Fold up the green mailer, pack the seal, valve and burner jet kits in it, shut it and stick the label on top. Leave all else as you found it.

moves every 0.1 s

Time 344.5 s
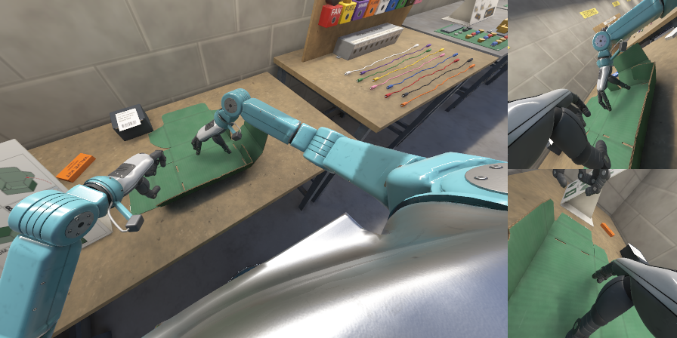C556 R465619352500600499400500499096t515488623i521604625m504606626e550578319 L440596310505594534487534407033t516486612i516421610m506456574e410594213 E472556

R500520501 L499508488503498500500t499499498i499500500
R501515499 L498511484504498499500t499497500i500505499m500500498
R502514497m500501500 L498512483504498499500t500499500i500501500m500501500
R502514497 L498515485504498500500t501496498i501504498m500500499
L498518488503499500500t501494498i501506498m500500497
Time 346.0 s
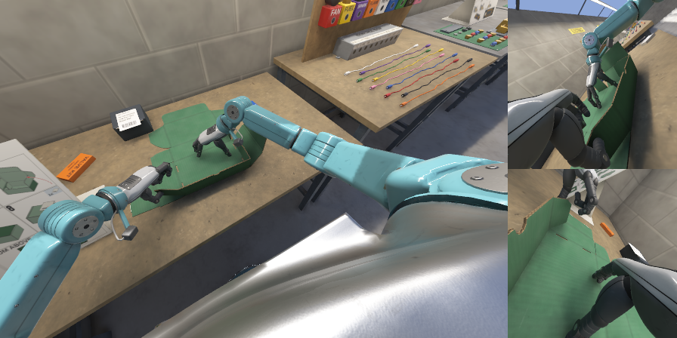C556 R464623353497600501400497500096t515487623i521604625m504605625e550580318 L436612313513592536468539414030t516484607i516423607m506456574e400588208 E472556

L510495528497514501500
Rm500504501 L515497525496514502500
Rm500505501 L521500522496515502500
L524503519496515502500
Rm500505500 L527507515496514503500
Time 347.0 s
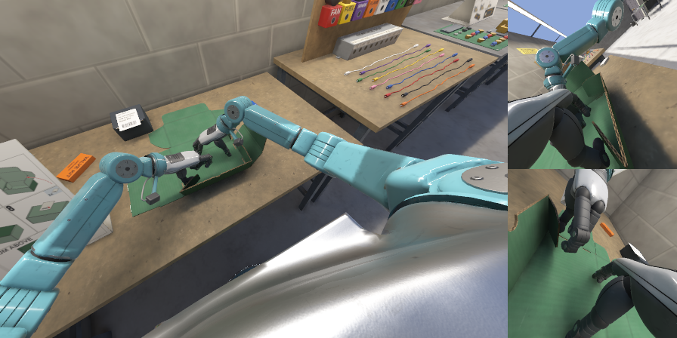C556 R465623353497600501400497500096t515488623i521604625m504606626e550580318 L461616325519597516426525437029t516484607i516423607m506456574e407582238 E472556

L514507494499504500500
L504503498
Rm500505500 L499501500500500500500
hold
L499501501
hold
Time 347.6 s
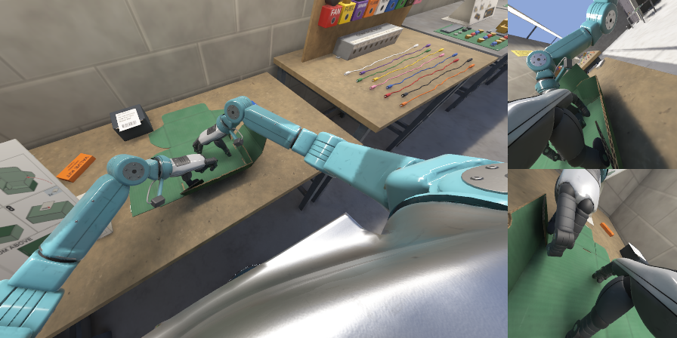C556 R465623353497600501400497500096t515488623i521604625m504606625e550580318 L463617324519597516425524439029t516484607i516423607m506456574e408583238 E472556

L492498505500499499500
Rm500506500 L478493511502498498500t500501500
L466487510502496498500
Rm499506499 L461483502501494498500
L464481492500492499500
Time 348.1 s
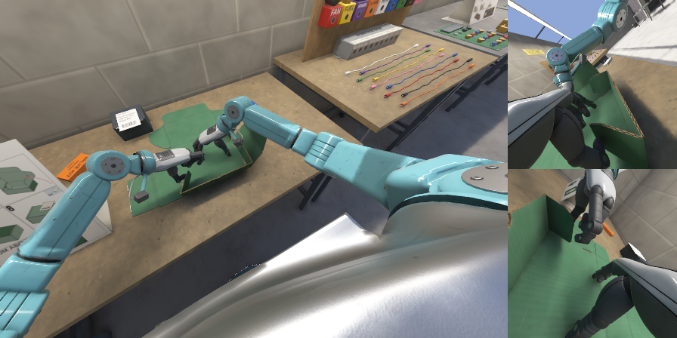C556 R465623353497600501400497500096t515488623i521604625m504606625e550580318 L452612327520596519429528435030t516484607i516423607m506456574e404581236 E472556

L469481483500490500500
Rm500504500 L471485488500489501500
L468493505500487503500
Rm500501501 L465501519500486505500
Rm501500501 L462505525500485506500
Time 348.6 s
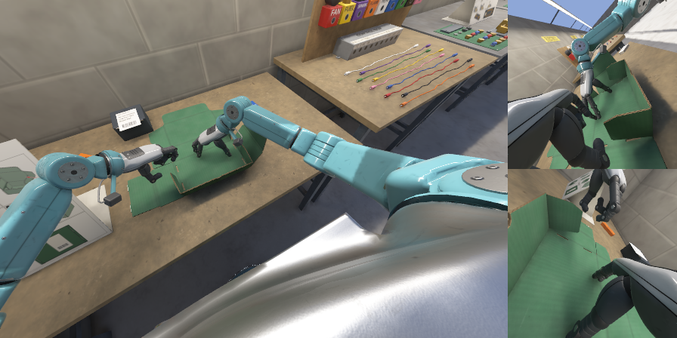C556 R465623353498600501400498499096t515487623i521604625m504610624e550580318 L436606324514597522442526423030t516484607i516423607m506456574e397578229 E472556

Rt503504500i501502499 L461509527500485505500
Rt503504501m501499502 L461514529500486504500
Ri501503499m501498502 L464519529500487502500
Rt503506502m500497502 L466523529499488501500
Rt503507502 L469525528499490501500
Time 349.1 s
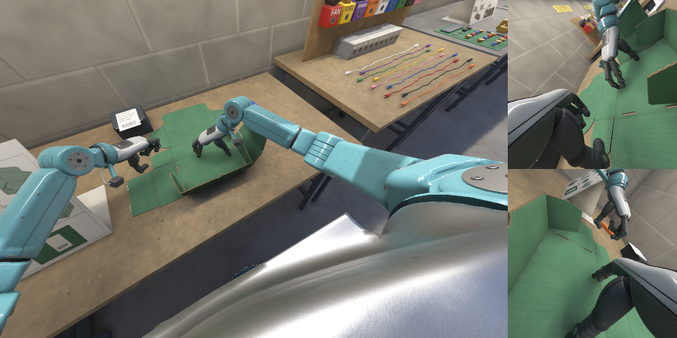C556 R465623353497600501400497499096t515487622i522605624m504610625e550580318 L415613340501597523463522410030t516484607i516423607m506456574e400576237 E472556

Rt503508502i500501500m500496502 L474526524499492500500
Rt503508502 L482525518500494500500
Rm500495502 L491523509
Rt503506501m501494502 L498518504
Rt503505500 L501513502
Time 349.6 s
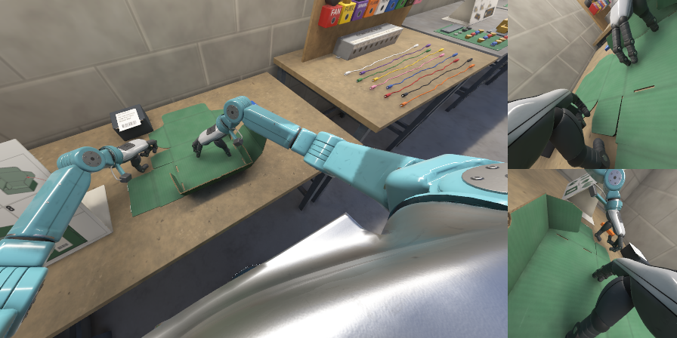C556 R465623353497600501400497499096t515488622i522606624m504610625e550580318 L407625347499597523471521407030t516484607i516423607m506456574e406576244 E472556

Rm501493502 L503508502
Rm500492502 L503504503
Rt502504501m500491502 L504503503
L506502504t501500500
Rm501491502 L506501504
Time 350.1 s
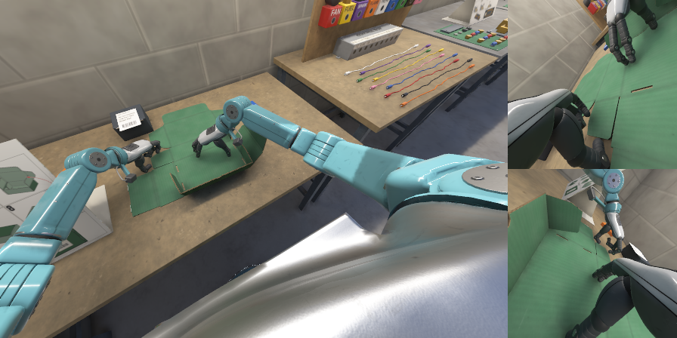C556 R464623353497600501400497499096t516488622i522606624m504609625e549580318 L409626348499597523471521407030t515484607i516423607m506456574e407577245 E472556

Rt501504501 L505498504
Rm501491503 L505493504t502499500
Rt501505501m501490503 L506487504
L507484504
L508482505t503498499
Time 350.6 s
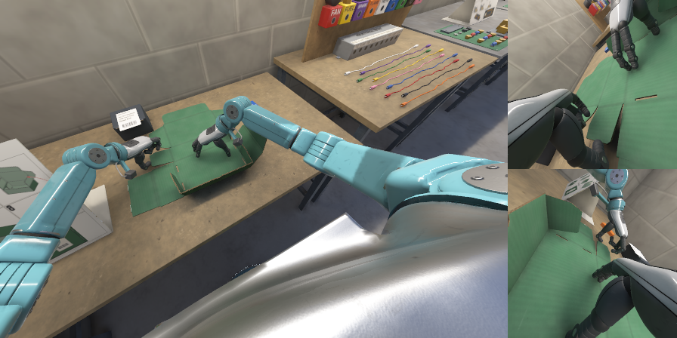C556 R464623353497600501400497499096t516488622i522606624m503608625e550580318 L410622349499597522471521407031t514485608i516422607m506456574e407576245 E472556

Rm502490502 L511480507
L515480509t504498499
Rm502489502 L519482511
Rt500504501 L522485513t504498499e505492512
L525490514e508493513
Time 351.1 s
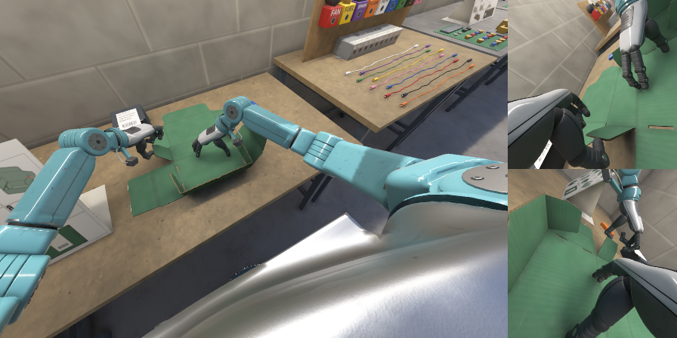C556 R464623353497600501400497500096t516488622i522606624m504608625e549580318 L417611353499597523471521407028t516483607i516422607m506456574e407573249 E472556

Rm502488502 L526493515e511496514
R504513498 L526498515499502500500t501501500
L526507514498506501500t500501500
L526514514498506501500
Rm502488502 L525518514t499501500
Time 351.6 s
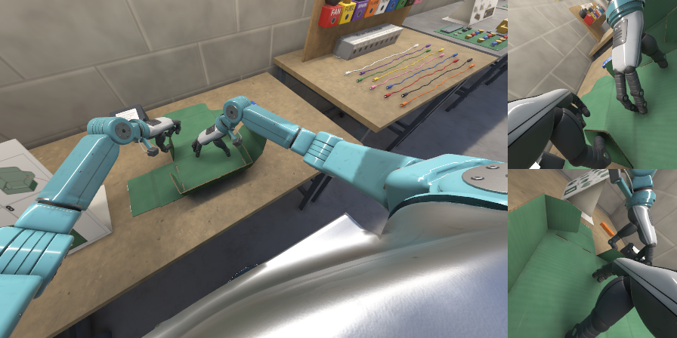C556 R464623353497600501400497500096t516488622i522606624m504608625e550580318 L431612359500598520465519408028t518483606i516422607m506456574e415570257 E472556

Rt499505500 L522521513500501500500
Rm502487502 L518525510t499501500
L512522507t499501500
Rt499504501 L506512504t499501500
Lt499501500
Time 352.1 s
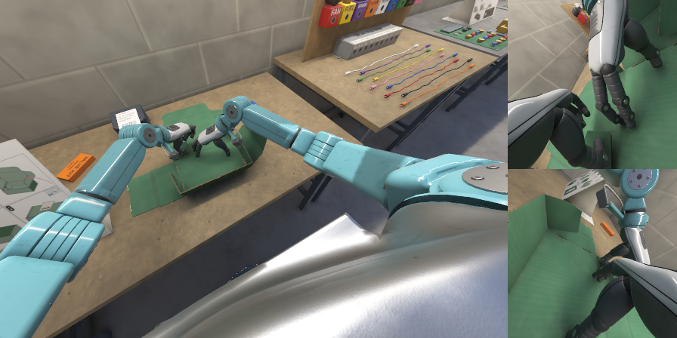C556 R464623353497600501400497500096t516489622i522606624m504608625e549580318 L439621364500598520464519409029t516484607i516422607m506456574e425570262 E472556

Rt498504501m501486502
hold
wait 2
Rm502486503 L499502502
L498502502
hold
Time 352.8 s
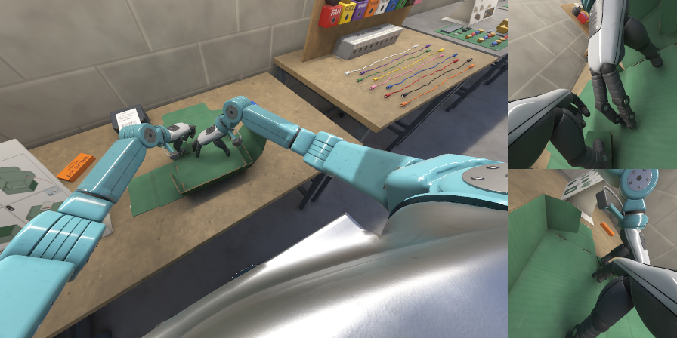C556 R464623353497600501400497500096t516489622i522606624m504607625e549580318 L439622364500598520464519409030t516484607i516422607m506456574e425570262 E472556

Rm502485502
hold
hold
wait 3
Rm501490502
Rm501492502
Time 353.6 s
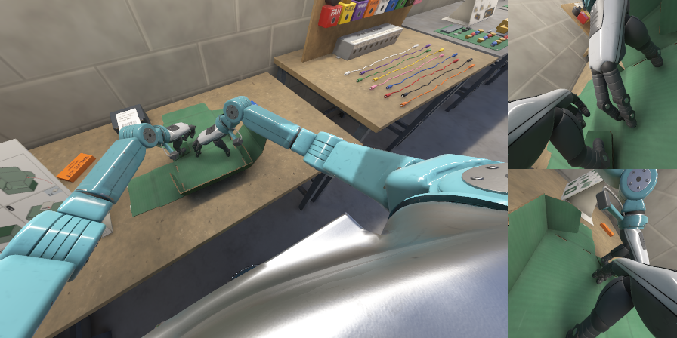C556 R464623353497600501400497500096t516490622i522606624m505602626e550580318 L439622364500598520464519409030t516484607i516422607m506456574e425570262 E472556

Rm501493502
Rm501494502
Rt498503500m501495502
Rm501496502
Rm501497502
Rm501498502
hold
Rm500499502
Rm500500502 Lt501500500
hold
Rm500501501
Rm500502501
Rm500503500
Rm500503500
Rm500504500
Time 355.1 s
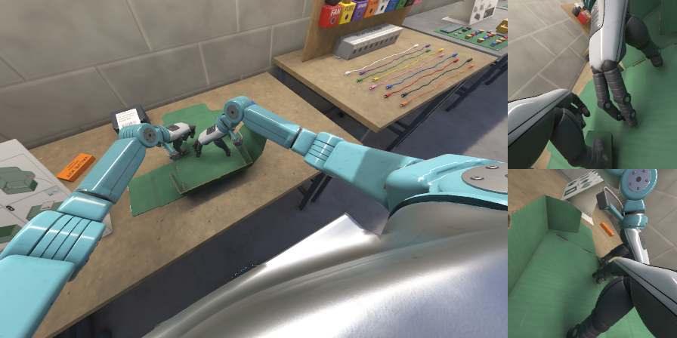C556 R464623353497600501400497500096t515491622i522606624m504603625e550580318 L439622364500598521464519409030t516484607i516422607m506456574e425570263 E472556

Rm500504500
Rm500505500
L497497500500501500500
R502515499m500506501 L490485496500502499500t499499500
R501517499 L482476491501503498500
R501519498m500507500 L475478487504503497500
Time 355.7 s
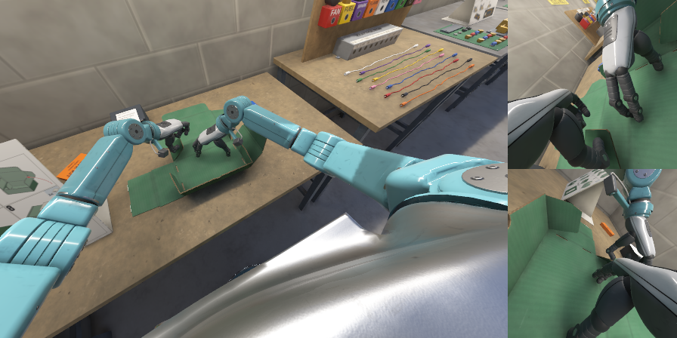C556 R464623353497600501400497500096t516491622i522606624m505603626e549580318 L434614361502598522462521410029t515483607i516422607m506456574e419570260 E472556

R502520498 L471486486507502496500t500501500
Rm500509500 L471494486509501496500
L476497483509501496500
Rm500510500 L486495473503501496500
Rm499510500 L494491463498501497500e474507465
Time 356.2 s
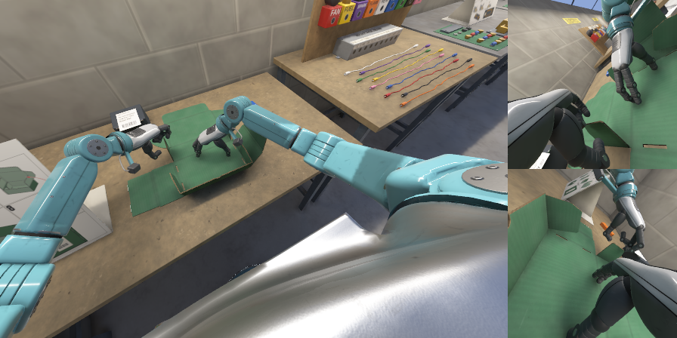C556 R464623353497600501400497500096t516491622i522606624m505604625e550580318 L424609350509594533462534414030t516484607i516422607m506456574e407577245 E472556

Rm499511499 L497489456496501497500
L495494452496501497500
Rm499509499 L490503452495502499500
Rm499505500 L485511453495502500500
Rt499502501m500503501 L481517455496502501500
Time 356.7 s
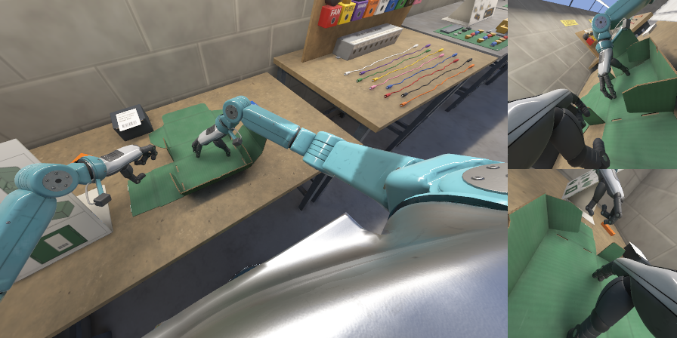C556 R464623353498600501400498500096t515490622i522606624m504611624e549580318 L419609324510596527460529413030t516484607i516422607m506456574e395578224 E472556

Rm500502501 L479521457496502502500
Rm500501501 L479522458496502502500
Rm500501501 L480522459496502502500
Rm500500501 L482522462497502502500
Rt500503500 L486522471497501502500
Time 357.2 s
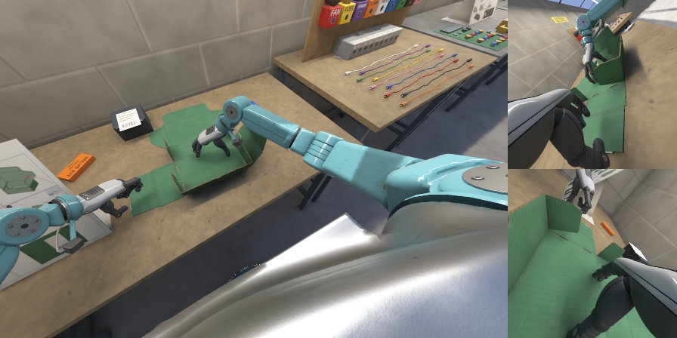C556 R464623353498600501400498500096t515490622i522606624m504610625e549580318 L409620302507597521456522413030t516484607i516422607m506456574e389576203 E472556

Rm500499501 L492522484498501501500
Rm500498501 L497520496
Rm500497501 L500515502
Rm500496501 L502509503
Rm500495502 L502504503
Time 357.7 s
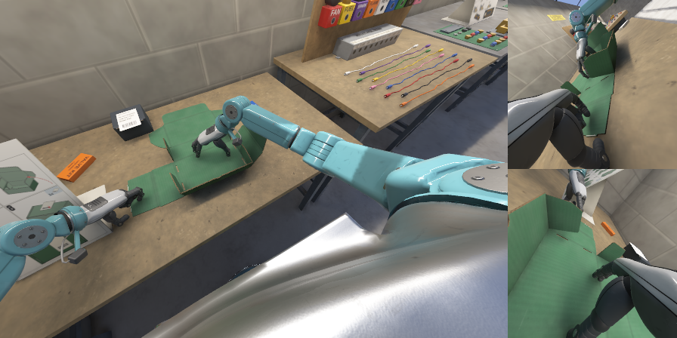C556 R464623353498600501400498500096t515490622i522606624m504610624e549580318 L409626299507598521455521413030t515484607i516422607m506456574e390577199 E472556

L504504504
Rm500494502 L506503505t501500500
Rm500493502 L507502505
Rm500492502 L505499504
Rt500503501 L503495503
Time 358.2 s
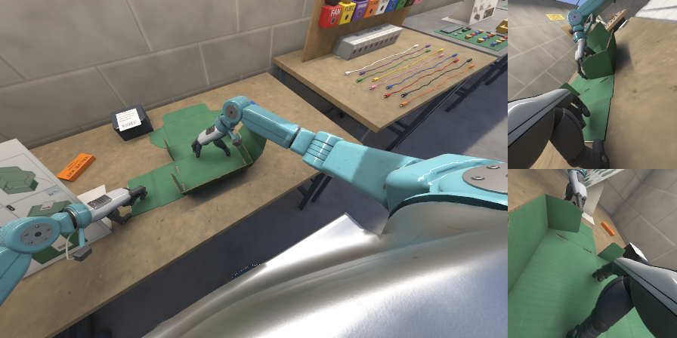C556 R464623353498600501400498499096t515489622i522606624m504610624e549580318 L411626301506598520455521413030t515485607i516422607m506456574e391577201 E472556

Rm500491503 L503491503t502499500
Rm500491503 L504488504
Rm500491503 L505486505t503498499
Rm500491503 L507484506
Rm500490503 L510483507
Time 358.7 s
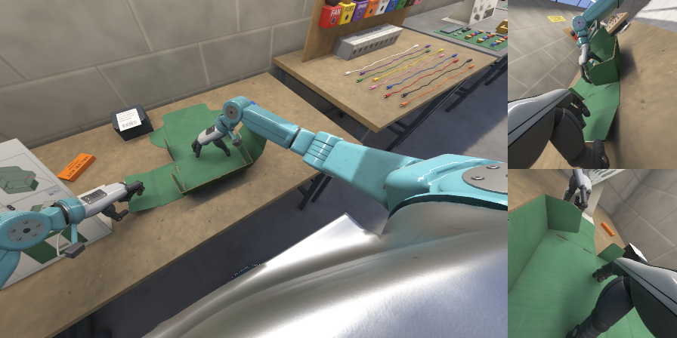C556 R464623353497600501400497499096t515488622i522606624m504608625e549580318 L412618301506598520455521413031t515485607i516422607m506456574e389576201 E472556

L512484508
L514486509t504497499
Rm501489502 L516487510
L517490511t504497499
L515494510
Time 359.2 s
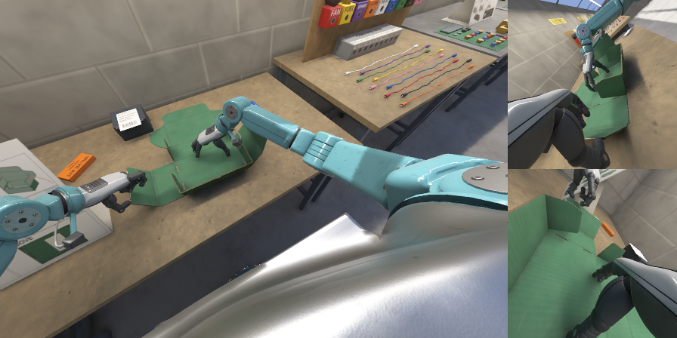C556 R464623353497600501400497499096t515488622i522606624m504608625e549580318 L417611304506598520455521413029t516483607i516422607m506456574e389575205 E472556

R505519499m501488503
hold
Lt501501500
Rm501487503
Lt501502500
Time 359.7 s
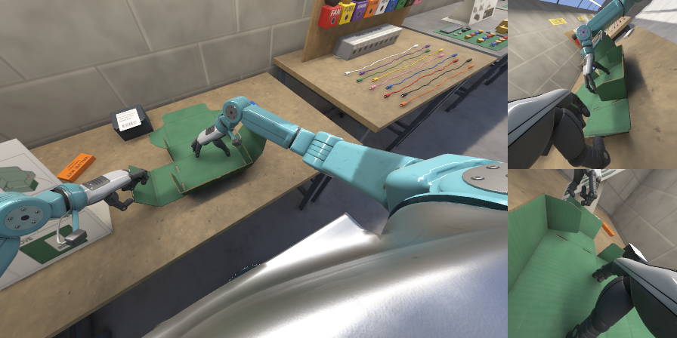C556 R464623353497600501400497499096t515488622i522606624m504608625e549580318 L419609305506598520455521413028t517482606i516422607m506456574e389575207 E472556

hold
Rm501486502 Lt501502500
hold
Lt501502500
Rm501486502 Lt501502500
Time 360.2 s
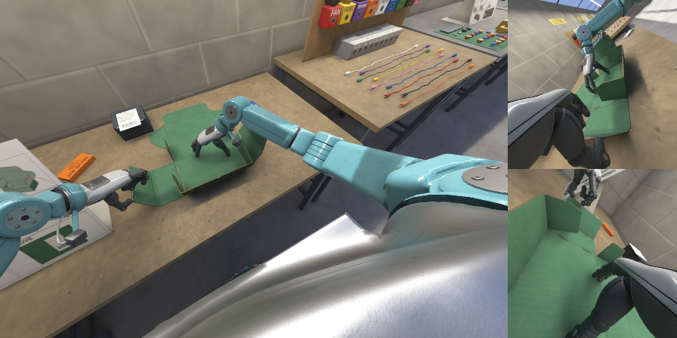C556 R464623353497600501400497500096t515488622i522606624m504608625e549580318 L419609305506598520455521413029t517483607i516422607m506456574e389575207 E472556

Rm501485502
Rm501485503 Lt501502500
hold
Lt501501500
Rm501484503
hold
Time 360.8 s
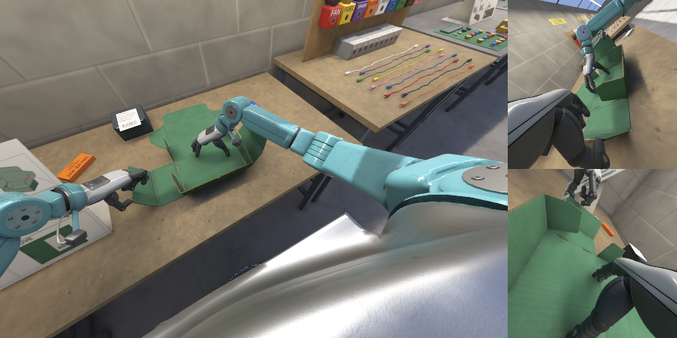C556 R464623353497600501400497500096t515488622i522606624m504608625e549580318 L419609305506598520455521413030t515485607i516422607m506456574e389575207 E472556

hold
Lt502500500
Rm501483502
Lt502499500
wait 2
Rm501483503
hold
Rm501482503
hold
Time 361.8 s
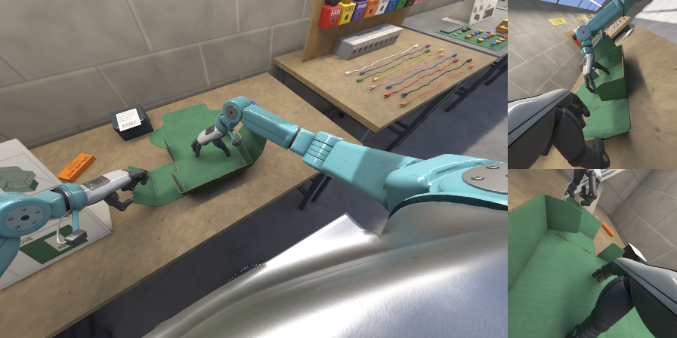C556 R464623353497600501400497500096t515487622i522606624m504607625e549580318 L419609305506598520455521413030t516484607i516422607m506456574e389575206 E472556

L496503499502499498500
Rm501482502 L487500494505500497500
L479507490507500496500
L474518487509500495500t499500500
Rm501481502 L478528489510500495500
